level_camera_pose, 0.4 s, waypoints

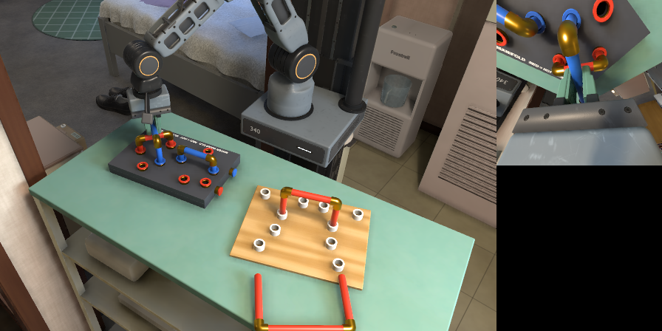R -228 658 890, 0 100 -1, -94 0 -34, 14. Base. Camera 1623, 2 66 75, 100 -3 0
R443664472500600499406500466014 B500500500

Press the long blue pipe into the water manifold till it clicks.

R443671473500600499406500466000
